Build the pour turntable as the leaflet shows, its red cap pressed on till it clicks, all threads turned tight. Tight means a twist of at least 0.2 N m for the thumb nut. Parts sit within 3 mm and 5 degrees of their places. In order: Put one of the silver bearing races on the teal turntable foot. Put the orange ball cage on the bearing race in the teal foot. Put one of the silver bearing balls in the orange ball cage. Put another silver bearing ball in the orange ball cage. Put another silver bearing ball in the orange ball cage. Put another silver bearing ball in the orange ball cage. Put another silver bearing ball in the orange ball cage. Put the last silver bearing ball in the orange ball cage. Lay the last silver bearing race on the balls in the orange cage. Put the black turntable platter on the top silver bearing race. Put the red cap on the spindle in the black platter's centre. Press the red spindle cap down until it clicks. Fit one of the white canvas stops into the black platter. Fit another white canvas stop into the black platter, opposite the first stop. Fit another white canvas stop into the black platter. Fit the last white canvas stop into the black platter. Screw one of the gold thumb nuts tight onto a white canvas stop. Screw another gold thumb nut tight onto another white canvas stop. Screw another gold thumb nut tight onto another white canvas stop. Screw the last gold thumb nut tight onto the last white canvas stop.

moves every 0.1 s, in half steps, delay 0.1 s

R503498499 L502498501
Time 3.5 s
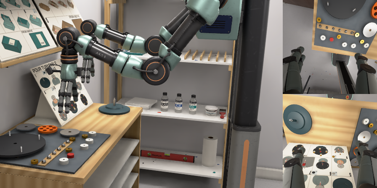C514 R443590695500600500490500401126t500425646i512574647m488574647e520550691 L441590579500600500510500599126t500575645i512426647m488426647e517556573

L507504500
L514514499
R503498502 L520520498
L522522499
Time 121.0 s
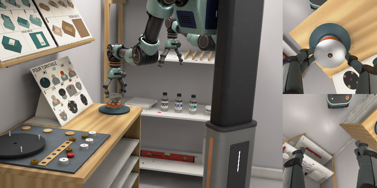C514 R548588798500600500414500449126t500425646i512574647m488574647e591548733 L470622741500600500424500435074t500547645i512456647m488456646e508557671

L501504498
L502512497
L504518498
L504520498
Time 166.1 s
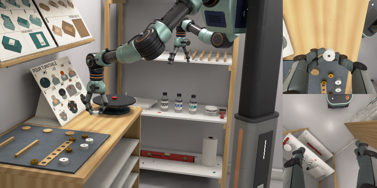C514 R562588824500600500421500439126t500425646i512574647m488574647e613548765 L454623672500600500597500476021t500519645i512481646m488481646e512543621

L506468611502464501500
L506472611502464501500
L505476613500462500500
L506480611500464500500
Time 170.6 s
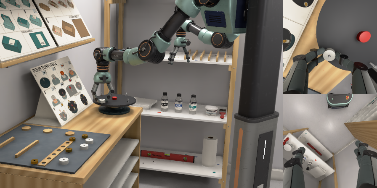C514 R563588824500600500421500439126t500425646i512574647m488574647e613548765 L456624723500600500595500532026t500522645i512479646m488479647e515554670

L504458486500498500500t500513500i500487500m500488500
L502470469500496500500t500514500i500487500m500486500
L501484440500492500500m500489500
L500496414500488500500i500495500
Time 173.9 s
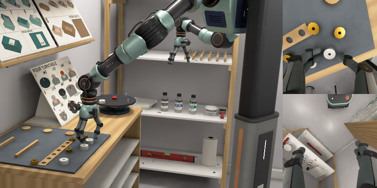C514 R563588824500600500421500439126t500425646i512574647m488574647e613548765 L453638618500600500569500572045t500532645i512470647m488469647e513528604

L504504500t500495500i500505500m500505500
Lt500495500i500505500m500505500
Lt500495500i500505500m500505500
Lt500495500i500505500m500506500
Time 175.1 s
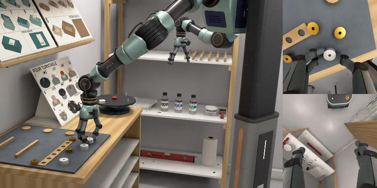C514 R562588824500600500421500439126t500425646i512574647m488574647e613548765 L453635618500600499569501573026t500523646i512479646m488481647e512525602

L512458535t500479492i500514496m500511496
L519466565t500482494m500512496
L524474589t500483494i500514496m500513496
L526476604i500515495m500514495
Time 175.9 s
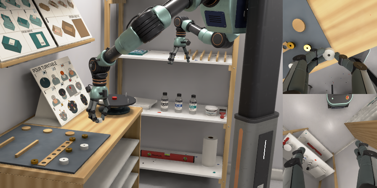C514 R563588824500600500421500439126t500425646i512574647m488574647e613548765 L461624652500600500569500572021t500519645i512480646m488480646e510525604

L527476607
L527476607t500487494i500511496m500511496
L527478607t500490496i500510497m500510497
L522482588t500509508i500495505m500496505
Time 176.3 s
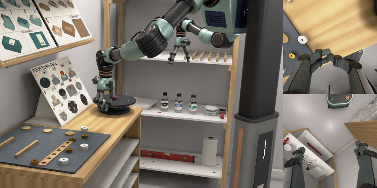C514 R563588824500600500421500439126t500425646i512574647m488574647e613548765 L466620675500600500569500572000t500501638i512495642m488495642e514541615

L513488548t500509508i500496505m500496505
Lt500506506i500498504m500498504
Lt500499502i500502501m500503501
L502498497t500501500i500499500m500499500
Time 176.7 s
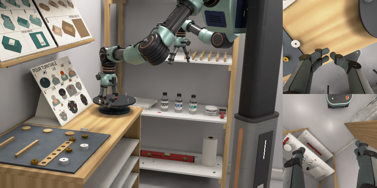C514 R563588824500600500421500439126t500425646i512574647m488574647e613548765 L467619681500600500569500572000t500508646i512492647m488492647e516545619

L499500495497506501500t500512500i500490500m500489500
L490504489495512501500t500521500i500481500m500480500
L479508480490524501500t500521500i500480500m500480500
L469514470487534502500
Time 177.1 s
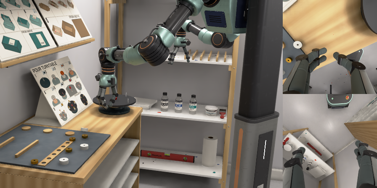C514 R563588824500600500421500439126t500425646i512574647m488574647e613548765 L465620679500600496575503566030t500525646i512477647m488477647e516546621

L464518462483540501500
L460518457481544500500
L460518457481544500500
L459518459482544499500
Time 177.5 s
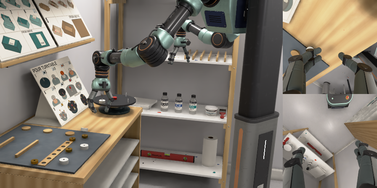C514 R563588824500600500421500439126t500425646i512574647m488574647e613548765 L456624670497599485591509540043t500531646i512470647m488470647e515548626

L461518460480544498500
L461518460479542497500
L463522461480540495500
L466524463483536494500
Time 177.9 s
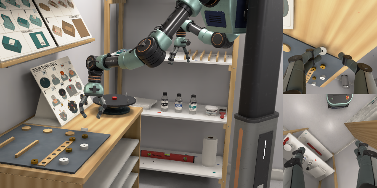C514 R563588824500600500421500439126t500425646i512574647m488574647e613548765 L447629662494596473599509509044t500531645i512470647m488470647e513550633

L478526471489524496500
L489526479494514499500
L496518488
hold
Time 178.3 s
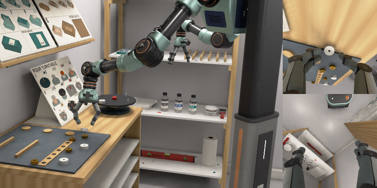C514 R562588824500600500421500439126t500425646i512574647m488574647e613548765 L443634657493594468600506496044t500531645i512470647m488470647e512551637

L503498499
hold
hold
L502506497
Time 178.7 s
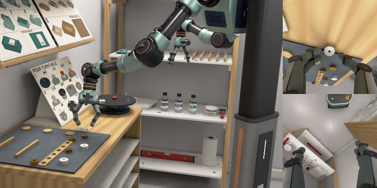C514 R563588824500600500421500439126t500425646i512574647m488574647e613548765 L443635657492594468600507496044t500531645i512470647m488470647e512551637

L502518492
L501524491
L500522493499500502500
L503512495
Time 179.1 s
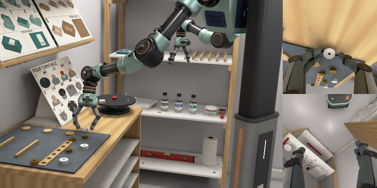C514 R563588824500600500421500439126t500425646i512574647m488574647e613548765 L443639655492594468600507497044t500531645i512470647m488470647e512551640

L504504498
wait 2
Lt500498500i500502500m500502500
Lt500495500i500505500m500505500
Lm500505500
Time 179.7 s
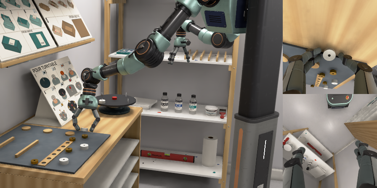C514 R563588824500600500421500439126t500425646i512574647m488574647e613548765 L443640655492594468600507497042t500530645i512471647m488471647e512552640

Lt500495500i500505500m500505500
Lt500495500i500505500m500505500
Lt500495500i500505500m500505500
Lt500495500i500505500m500505500
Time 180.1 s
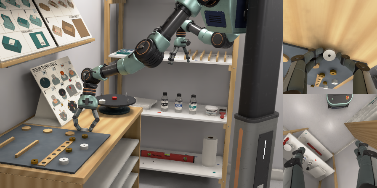C514 R563588824500600500421500439126t500425646i512574647m488574647e613548765 L443640655492594468600507497030t500524645i512477647m488477647e512552640

Lt500495500i500505500m500505500
Lt500501500i500500499m500505500
Lt500497499i500502499m500502499
Lt500487495i500510497m500509497
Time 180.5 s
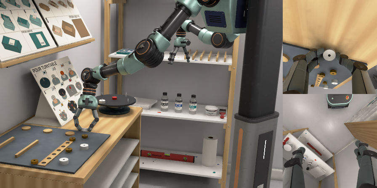C514 R563588824500600500421500439126t500425646i512574647m488574647e613548765 L443640655492594468600507497026t500523646i512478646m488480647e512552640

Lt500479491i500515495m500514494
Lt500481492
Lt500483493i500515495
hold
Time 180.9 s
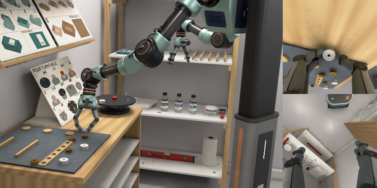C514 R563588824500600500421500439126t500425646i512574647m488574647e613548765 L443640655492594468600507497022t500520645i512479646m488482646e512552640

Lm500512496
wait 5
L504484505
L505466510
L510454522503496502500
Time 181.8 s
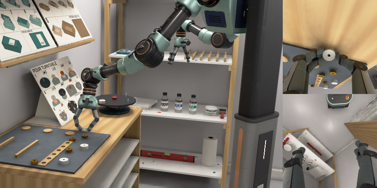C514 R563588824500600500421500439126t500425646i512574647m488574647e613548765 L443638656492594468600507497022t500520645i512479646m488482646e512551639

L518452536508488502500
L526454558515478502500i500516495m500513496
L534456576520470502500t500482493i500517494m500514495
L540456589524464503500i500516495m500513496
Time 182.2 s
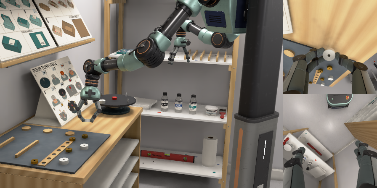C514 R563588823500600500421500439126t500425646i512574647m488574647e613548765 L447629665493596474599509508022t500520645i512479646m488482646e513551635

L542456593525460501500t500480492i500518494m500515495
L543458596525458501500t500478491i500520493m500517494
L542458597523460500500t500477490i500521492m500518493
L543464596520464498500t500483494i500516495m500512496
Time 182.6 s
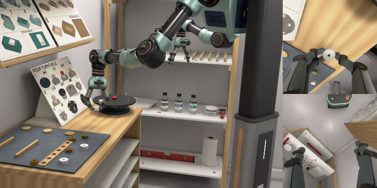C514 R563588824500600500421500439126t500425646i512574647m488574647e613548765 L455621685497599489593507537021t500520645i512479646m488482646e515553638

L543470600516470496500t500484494
L545480604511476497500
L545488604505480499500
L547492608503484499500
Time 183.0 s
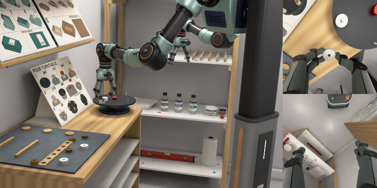C514 R563588824500600500421500439126t500425646i512574647m488574647e613548765 L464616706500600499583501555022t500520645i512479646m488482646e519558651

L546494607502486501500
L545496604502488501500
L545498604500488500500
L545496604500488500500
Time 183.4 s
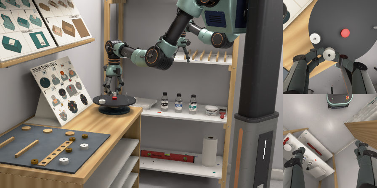C514 R563588824500600500421500439126t500425646i512574647m488574647e613548765 L472616729500600500577500564022t500520645i512479646m488482646e526560671

L547496605500488500500
L544496601502488501500
L540498596501490503500
L534498576500492500500
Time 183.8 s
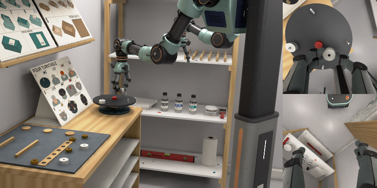C514 R563588824500600500421500439126t500425646i512574647m488574647e613548765 L481615750500600500571500570022t500520645i512479646m488482646e532556690

L523500547500494500500t500482493
L511500521t500481492i500517494m500513495
Lt500483494i500516495m500511496
hold
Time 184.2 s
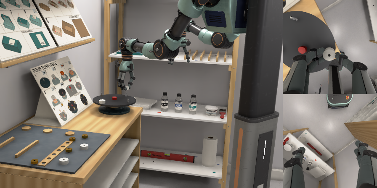C514 R563588824500600500421500439126t500425646i512574647m488574647e613548764 L485616760500600500569500573022t500520645i512479646m488482646e533553695

L502498497
hold
L503498499
L503500499
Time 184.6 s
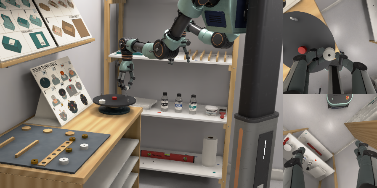C514 R563588824500600500421500439126t500425646i512574647m488574647e613548765 L485616759500600500569500572022t500520645i512479647m488482646e533553695

L504506498
L505514496
L505518496
L504518498
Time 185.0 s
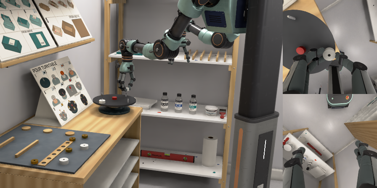C514 R563588824500600500421500439126t500425646i512574647m488574647e613548765 L486619759500600500569500572022t500520645i512479647m488482646e533554695

L501512498
L501506498
L501502498
hold
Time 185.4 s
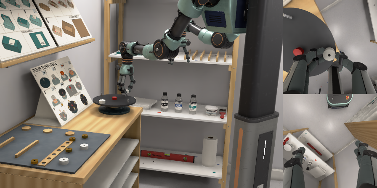C514 R563588824500600500421500439126t500425646i512574647m488574647e613548765 L486621759500600500569500572022t500520645i512479647m488482646e533553695

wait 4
L502498497
hold
hold
hold
L501506498
L501516498
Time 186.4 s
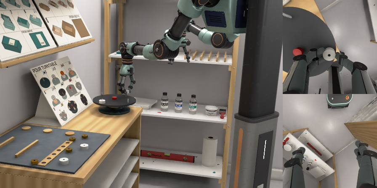C514 R563588824500600500421500439126t500425646i512574647m488574647e613548765 L486622759500600500569500572022t500520645i512479647m488482646e533553695

L501520498
L501518498
L501510498
hold
